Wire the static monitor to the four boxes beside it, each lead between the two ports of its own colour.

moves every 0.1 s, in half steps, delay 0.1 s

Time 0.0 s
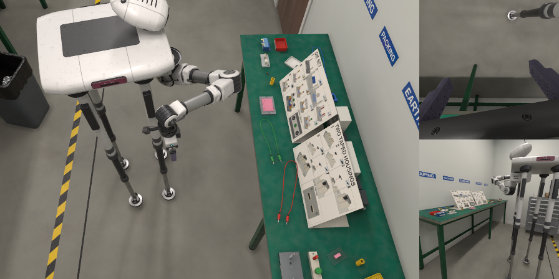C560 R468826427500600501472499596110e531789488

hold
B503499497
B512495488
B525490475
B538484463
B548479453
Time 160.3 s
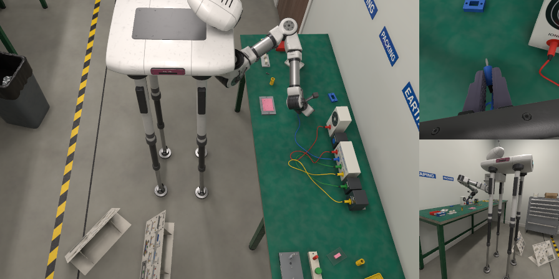C560 R643876512558574534550500414011e606796573

R511508393500538500500
R523516397500538500500e530512446
R536526406500538500500e526516451
R550536416500536500500e523524461
R559546430500532500500e520532472
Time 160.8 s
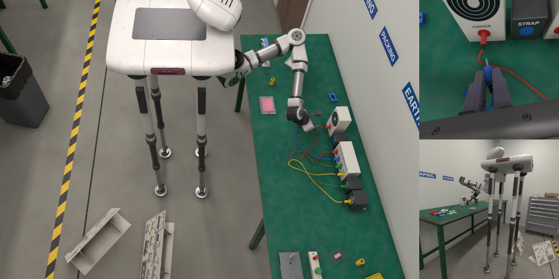C560 R648880486566574514520501402011e614800560

R561548448498524501500e516532478
R558544466497516499500
R545534483
R530524494
R515510499500500500500
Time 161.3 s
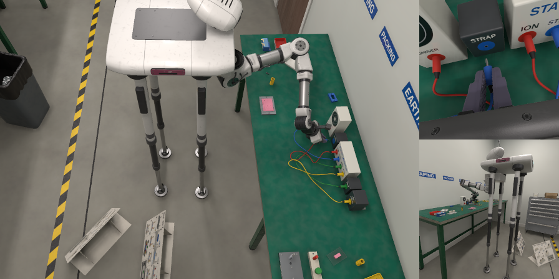C560 R661890476568574503505500400011e617806555

hold
hold
hold
hold
R504500501
R508500499500502500500
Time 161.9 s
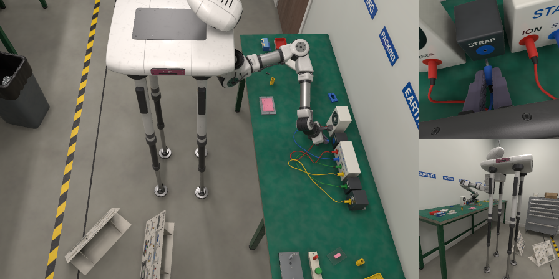C560 R663891476568574503505500400011e617807555

R511500501
R513500500
R513500500
R513500500
R511500501
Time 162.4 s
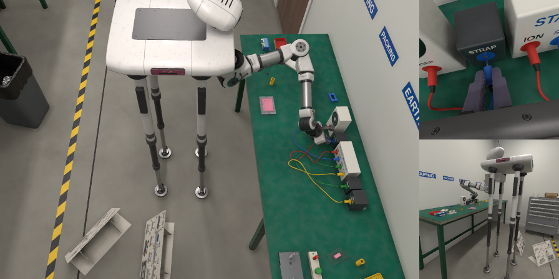C560 R665891476568574503504500400011e617808555

R511498501
R513498500
R515498501
R515498501
R515498501
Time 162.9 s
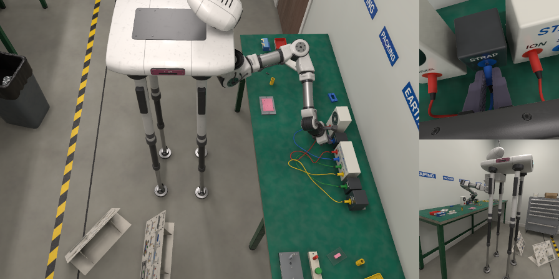C560 R668891476567574503504500400011e617808555

R519498500
R522498501499500498500
R520498502
R520498502
hold
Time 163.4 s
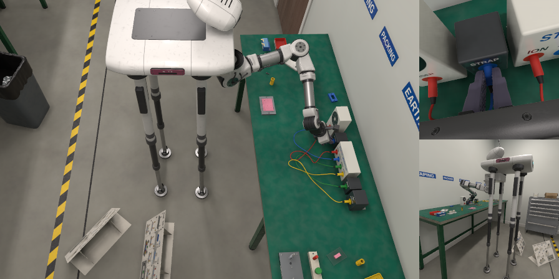C560 R669891476566575503504500400011e617808555

hold
R517498501
R513498500
R509500501
R504500501
R503500501
R498500501
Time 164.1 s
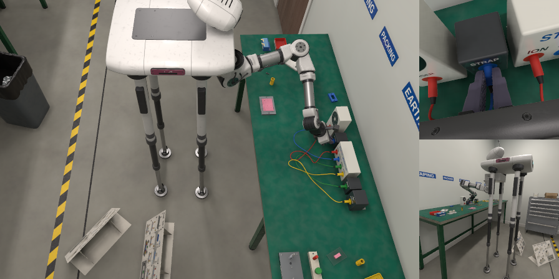C560 R669891476567575503504500400011e617808556

hold
hold
hold
hold
R498500501500500500515
R500500500
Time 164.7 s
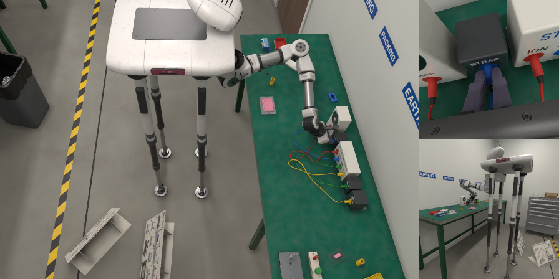C560 R669891476567574502504500400011e617808556

hold
hold
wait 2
R496496499
R487490498500502500500e497484499
R470480493501508502500
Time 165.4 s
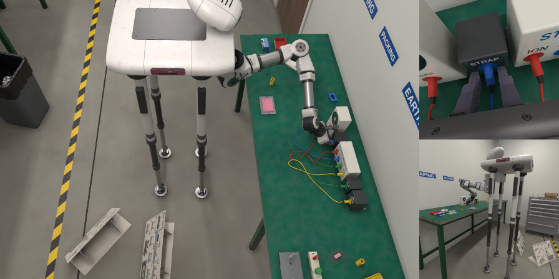C560 R669891476567574502504500400026e617808556

R454468484501514502500
R438462472501522504500
R427458463502528506500
R419460453501534508500
R417464448501536508500e489462499
